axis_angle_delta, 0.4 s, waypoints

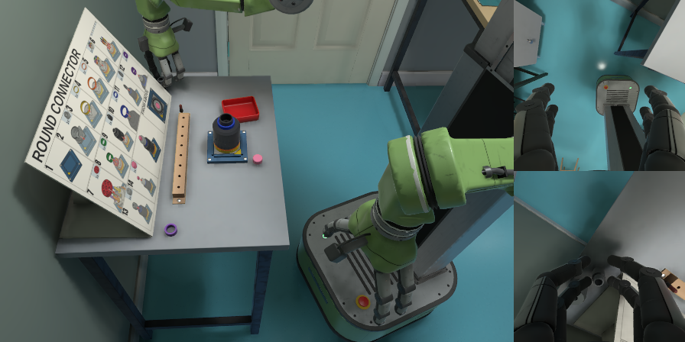R 535 -492 35, 0 0 -100, -28 96 0, 23, tips 18 -20 147, 18 20 146, -18 20 147, -18 -20 147. L 404 200 176, 0 0 -100, 0 -100 0, 126, tips 18 74 147, 18 -74 147, -18 -74 147, -18 74 147. Base. Camera 667 343 749, -26 -52 -81, -92 40 4

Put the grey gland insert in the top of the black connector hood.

right position: 0.0 0.0 0.0; gripper: 0.7; thumb: 0.0 0.9 0.0; index: 0.0 -0.8 0.0; middle: 0.0 -0.9 0.0; ring: 0.0 0.8 0.0
left position: 0.0 0.0 0.0
base: 0.0 0.0 0.0
